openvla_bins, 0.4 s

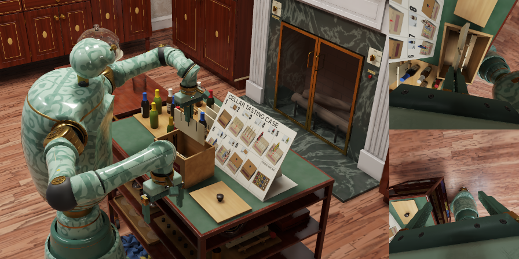R -94 247 1595, 0 86 52, -78 32 -53, 110. L -23 -45 2104, 0 86 52, -77 33 -54, 4. Base. Camera 2072, 0 -86 -51

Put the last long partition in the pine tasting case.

128 128 128 128 128 128 255 128 133 131 128 128 128 1 128 128 128
